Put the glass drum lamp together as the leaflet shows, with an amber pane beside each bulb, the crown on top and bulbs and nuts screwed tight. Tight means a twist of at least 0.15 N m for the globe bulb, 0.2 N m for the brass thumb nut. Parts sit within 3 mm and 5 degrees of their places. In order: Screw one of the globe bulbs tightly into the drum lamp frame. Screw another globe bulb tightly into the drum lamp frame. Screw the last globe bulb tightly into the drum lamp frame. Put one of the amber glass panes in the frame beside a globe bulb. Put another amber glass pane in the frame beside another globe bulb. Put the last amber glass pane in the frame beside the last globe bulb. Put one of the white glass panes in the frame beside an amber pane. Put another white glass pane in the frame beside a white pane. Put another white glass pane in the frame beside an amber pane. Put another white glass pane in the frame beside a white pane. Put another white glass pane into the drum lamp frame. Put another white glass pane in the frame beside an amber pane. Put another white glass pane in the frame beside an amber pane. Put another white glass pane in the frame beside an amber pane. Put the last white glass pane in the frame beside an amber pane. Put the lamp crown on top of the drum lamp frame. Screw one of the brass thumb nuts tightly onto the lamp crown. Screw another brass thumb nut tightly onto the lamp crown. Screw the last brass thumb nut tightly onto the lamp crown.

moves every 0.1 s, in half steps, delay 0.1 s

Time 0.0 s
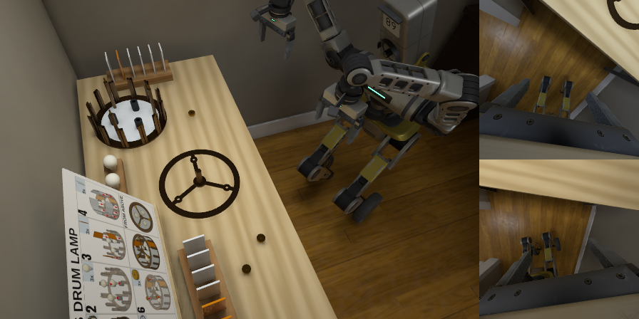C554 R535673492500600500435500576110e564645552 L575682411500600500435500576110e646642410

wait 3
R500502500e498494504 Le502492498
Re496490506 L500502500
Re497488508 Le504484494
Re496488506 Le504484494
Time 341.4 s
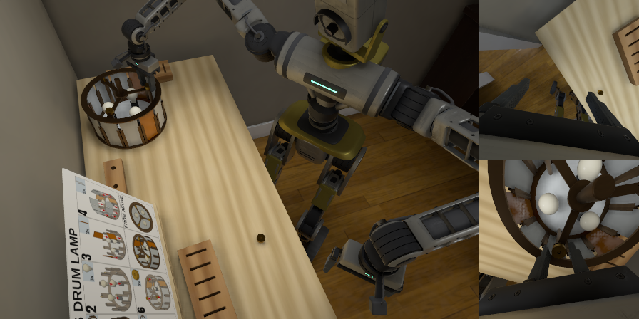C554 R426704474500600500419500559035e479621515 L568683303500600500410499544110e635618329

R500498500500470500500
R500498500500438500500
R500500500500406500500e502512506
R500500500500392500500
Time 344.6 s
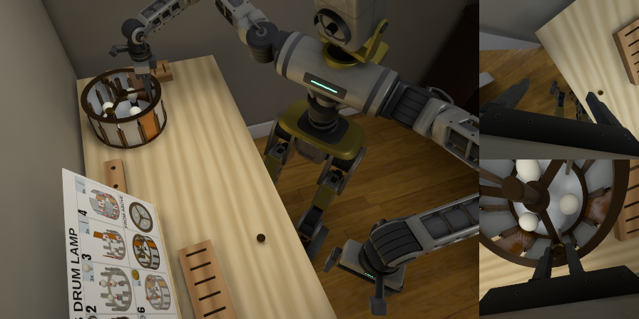C554 R426704474500600500483500598026e480631518 L568683303500600500410499544110e635618329

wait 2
R500500500502546500500
R500500500502588500500
R500500500500604500500e500500500
R500500500500604500500
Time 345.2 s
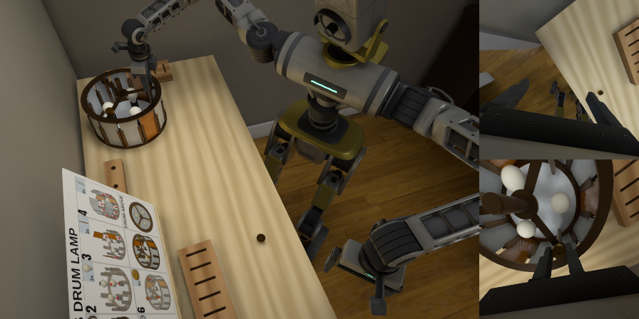C554 R426704474500600500524500597026e480630518 L568683303500600500410499544110e635618329

R500500500500604500500
R500500500500606500500
R500500500500606500500e500500500
R500500500500606500500
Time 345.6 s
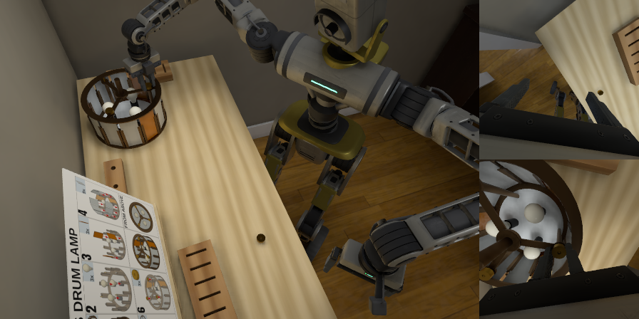C554 R426704474500600500580500560026e480629518 L568683303500600500410499544110e635618329

R500500500500604500500
R500500500500604500500
R500500500500606500500
R500500500500606500500e500496498
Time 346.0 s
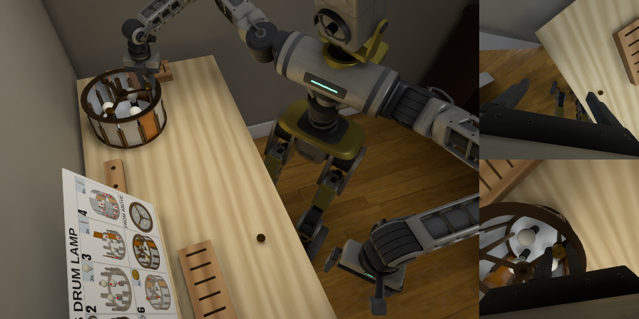C554 R426704474500600500599500486026e480628518 L568683303500600500410499544110e635618329

R500500500500606500500
R500500500500604500500e500500500
R500500500500604500500
R500500500500606500500
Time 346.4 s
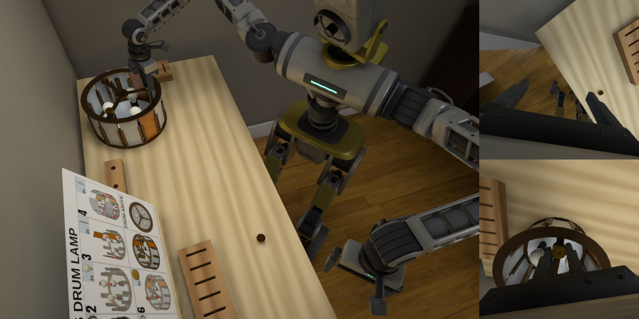C554 R426704474500600500560500420026e480627517 L568683303500600500410499544110e635618329

R500500500500606500500
R500500500500606500500e500498500
R500500500500606500500
R500500500500604500500
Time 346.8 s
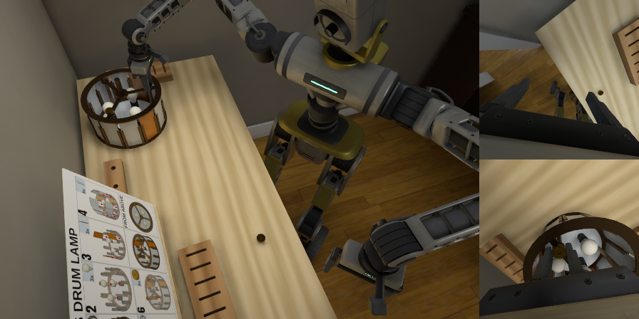C554 R426704474500600500485500401026e479626517 L568683302500600500410499544110e635618329

R500500500500604500500
R500502500500606500500e500496498
R500502500500606500500
R500502502500604500500
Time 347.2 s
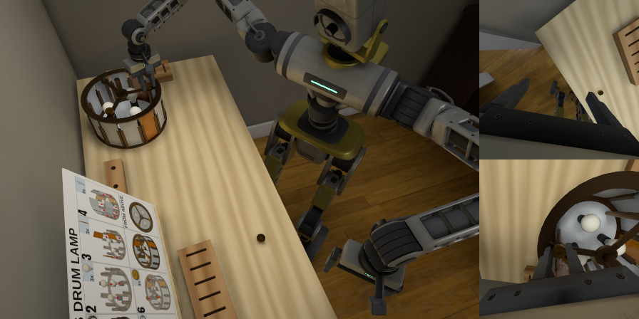C554 R426704474500600500420500441026e479624516 L568683303500600500410499544110e635618329

R500502502500604500500
R500502502500606500500e500498500
R500502502500606500500
R500502502500598500500
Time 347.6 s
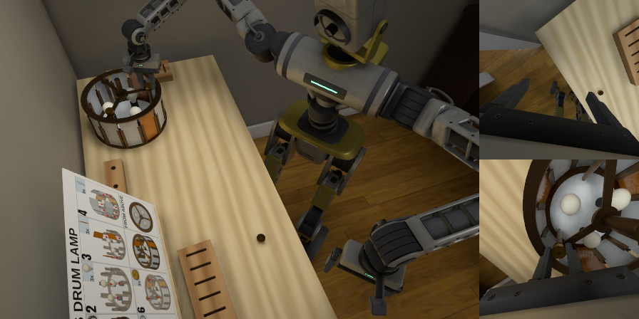C554 R426704474500600500401500515026e479623515 L568683302500600500410499544110e635618329

R500502502500564500500
R500502502500526500510
R500502502500504500509
R500502500500496500500
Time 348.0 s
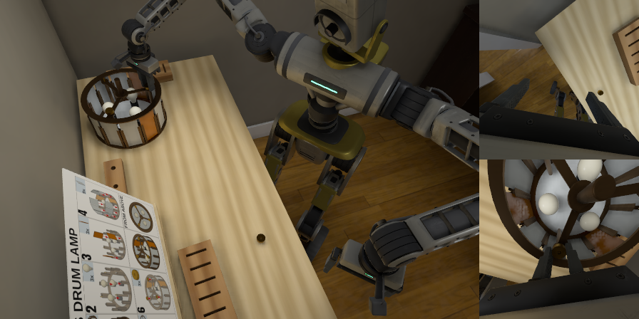C554 R426704474500600500420500559028e479622515 L568683302500600500410499544110e635618329

R500500498500486500500
R500498498500470500500
R500498500500438500500
R500500500500408500500e502510506
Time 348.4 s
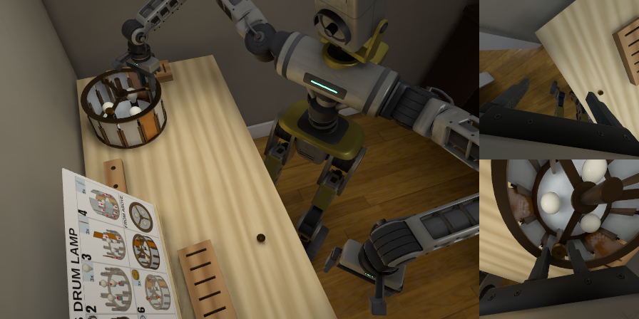C554 R426704474500600500414500550035e479622515 L568683303500600500410499544110e635618329

R500500500500392500500
R500500500500388500500
R500500500500388500500e502512506
R500500500500390500500
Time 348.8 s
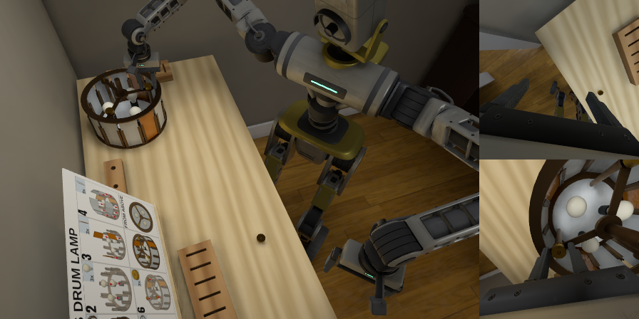C554 R426704474500600500403500478035e479623516 L568683303500600500410499544110e635618329

R500500500500390500500
R500500500500390500500
R500500500500388500500
R500500500500388500500e502508504
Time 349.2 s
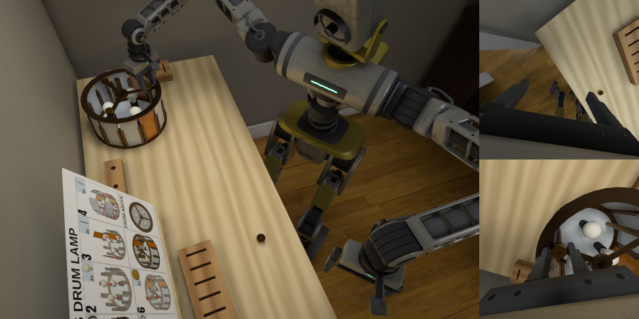C554 R426704474500600500450500413035e479625516 L568683303500600500410499544110e635618329

R500500500500390500500
R500500500500390500500
R500500500500388500500e500512504
R500500500500388500500
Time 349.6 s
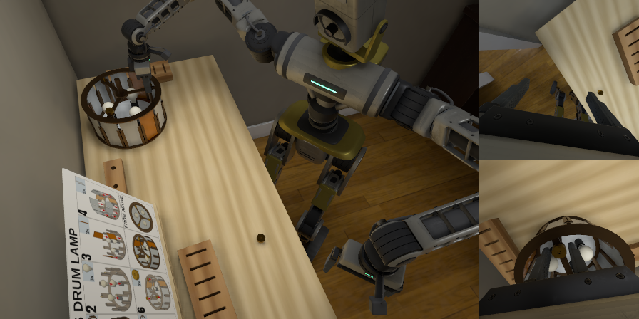C554 R426704474500600501531500405035e479626517 L568683303500600500410499544110e635618329

R500500500500390500500
R500500500500390500500
R500500500500390500500
R500500500500390500500e502510504
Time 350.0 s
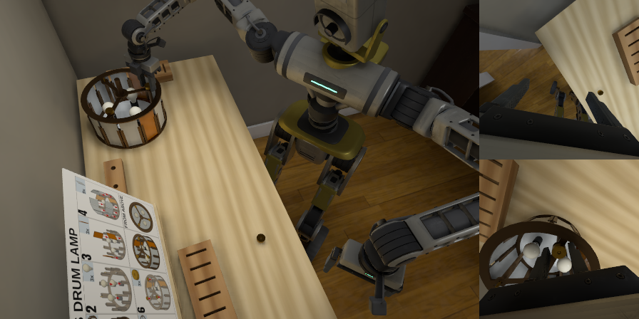C554 R426704474500600501591500458035e480628517 L568683303500600500410499544110e635618329

R500500500500388500500
R500500500500388500500
R500500500500390500500
R500500500500390500500e500508502
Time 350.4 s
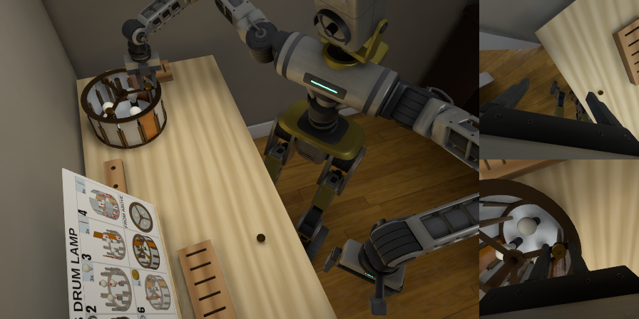C554 R426704474499600500587500548035e480629518 L568683303500600500410499544110e635618329

R500500500500388500500
R500500500500388500500
R500502500502390500500e498508500
R500500500502398500500
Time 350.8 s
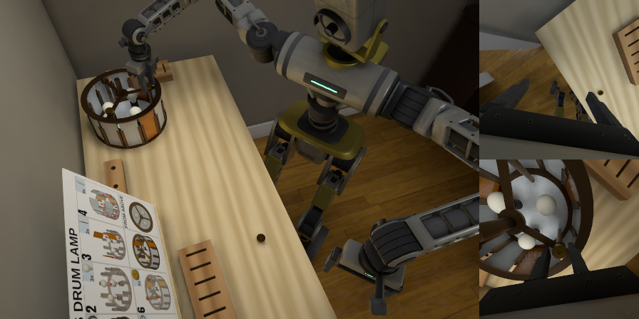C554 R426704474499600500533500594035e480630518 L568683303500600500410499544110e635618329

R500500500500434498500
R500500500500474500465
hold
hold
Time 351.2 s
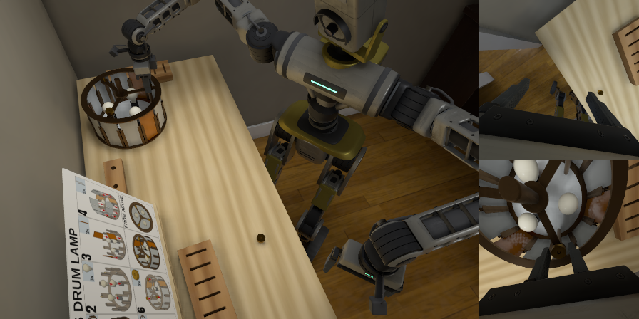C554 R426704474500600500483500599035e480631518 L568683303500600500410499544110e635618329

hold
hold
hold
R500500500500546500500
R500500500500590500500
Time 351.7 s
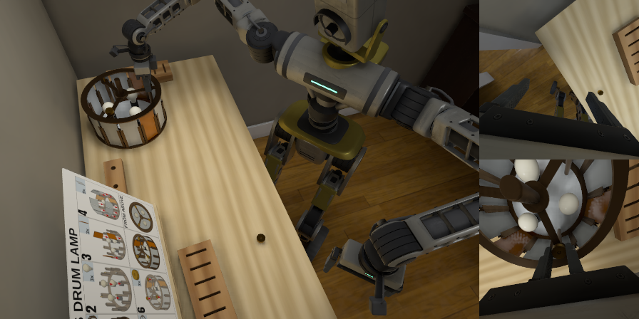C554 R426704474499600500487500599026e480631518 L568683303500600500410499544110e635618329

R500500500500606500500e500500500
R500500500500606500500
R500500500498606500500
R500500500498606500500
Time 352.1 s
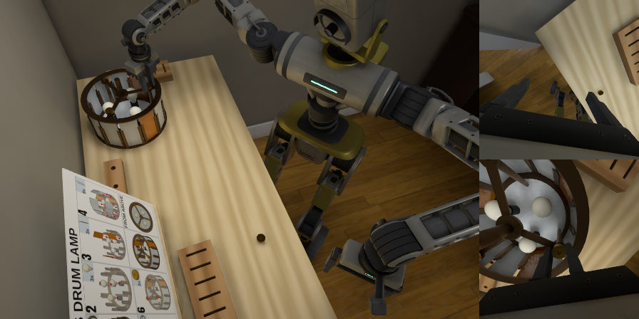C554 R426704474500600501561500579026e480630518 L568683303500600500410499544110e635618329

R500500500500606500500e500498500
R500500500500608500500
R500500500500608500500
R500500500500606500500
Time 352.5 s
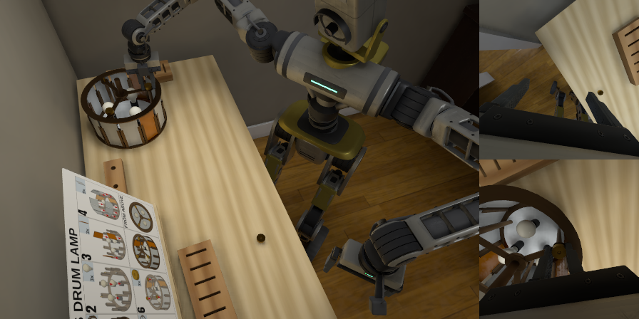C554 R426704474500600500599500511026e480629518 L568683303500600500410499544110e635618329

R500500500500606500500e500500500
R500500500500608500500
R500500500500608500500
R500500500500606500500
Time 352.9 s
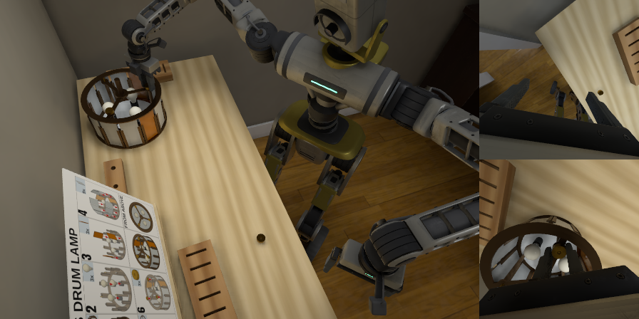C554 R426704474500600500578500437026e480628517 L568683303500600500410499544110e635618329

R500500500500606500500e500500500
R500500500500606500500
R500500500500606500500
R500500500500608500500
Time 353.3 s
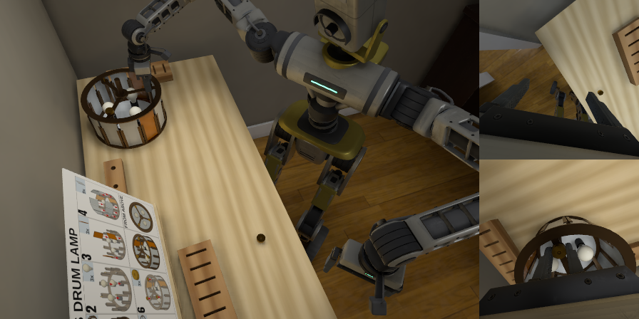C554 R426704474500600500510500400026e479627517 L568683303500600500410499544110e635618329

R500500500500608500500
R500500500500604500500e500500500
R500500500500584500500
R500500500500564500500
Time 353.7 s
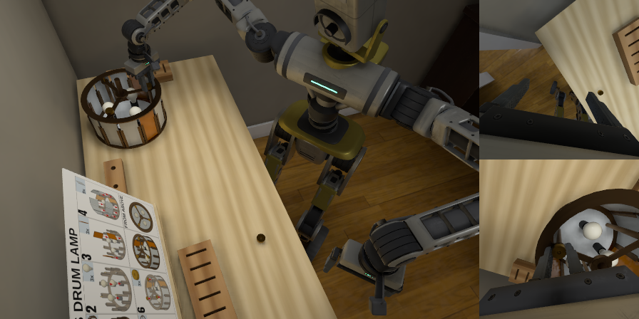C554 R426704474500600500437500422026e479625516 L568683303500600500410499544110e635618329

R500500500500554500500
R500500500500554500500
R500500500500554500500
R500500500500554500500
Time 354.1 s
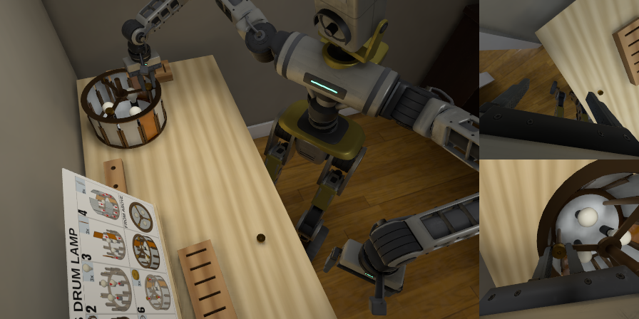C554 R426704474500600500412500453027e479624516 L568683303500600500410499544110e635618329

R500500500500554500500
R500500500500554500500e500500500
R500500500500552500500
R500500500500548500500
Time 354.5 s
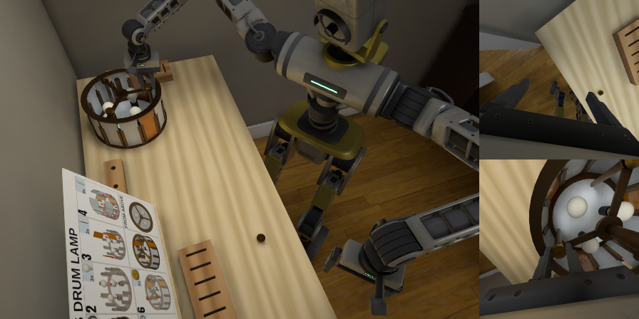C554 R426704474500600500400500491025e479623516 L568683303500600500410499544110e635618329

R500500500500530500500
hold
hold
R500500500500502500512
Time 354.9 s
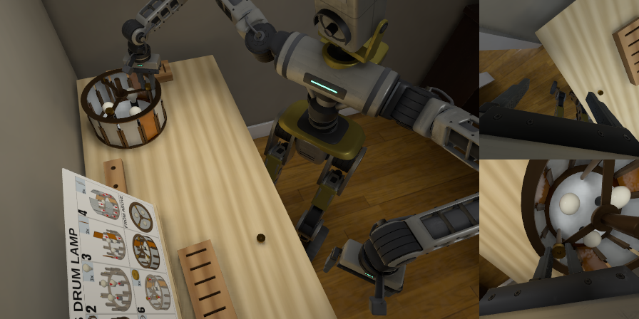C554 R426704474500600500400500508025e479623515 L568683303500600500410499544110e635618329

R500500500500500500500
hold
R500496500
R500478500
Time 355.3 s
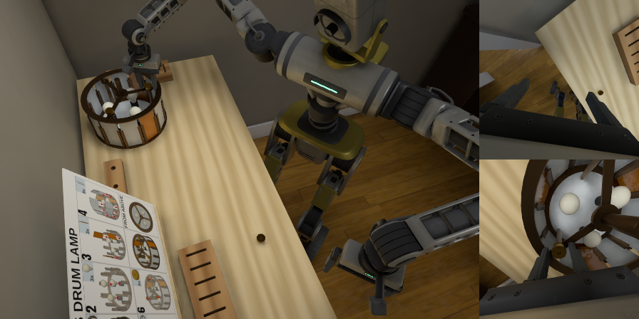C554 R426704474500600500400500508037e479623515 L568683303500600500410499544110e635618329

R504462496500498500500
R524460472500488500500
R544466445500480500506e504498502
R562480421500472500500e494504496
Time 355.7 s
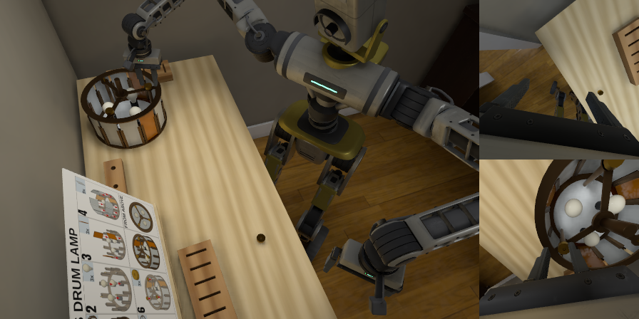C554 R429697470500600500400500502037e481621516 L568683303500600500410500544110e635618329

R571494409500466500500e481512491
R577502406500464498500e469520482
R577502404500466498500e458528477
R577500404500466500500
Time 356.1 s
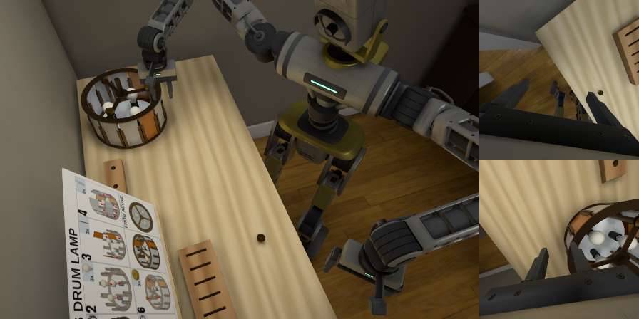C554 R445696451500600500403500477043e477624514 L568683303500600500410500544110e635618329

R577500402500466500500
R579502402500464498500
R577502404500464498500
R575500404500466498500
